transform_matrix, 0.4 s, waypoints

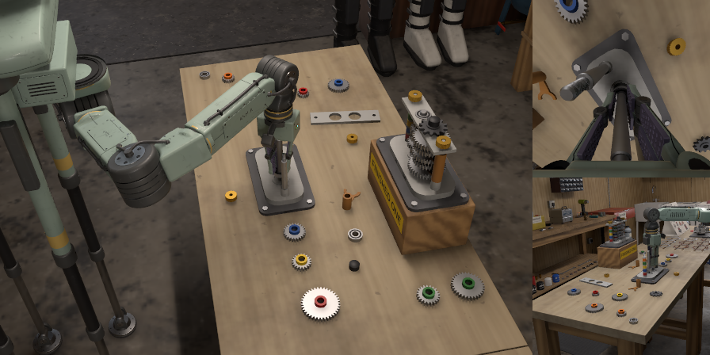R 641 -134 69, 0 0 -100, -86 51 0, 18. Base. Camera 438 -1233 1054, 11 73 -68, 98 -19 -4
matrix: -0.510 -0.860 0.001 0.641 -0.860 0.510 -0.001 -0.134 0.001 -0.002 -1.000 0.069; gripper: 0.018
base: 0.000 0.000 0.000

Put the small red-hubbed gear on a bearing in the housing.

matrix: -0.511 -0.859 0.002 0.644 -0.859 0.511 -0.001 -0.127 -0.001 -0.003 -1.000 0.173; gripper: 0.027
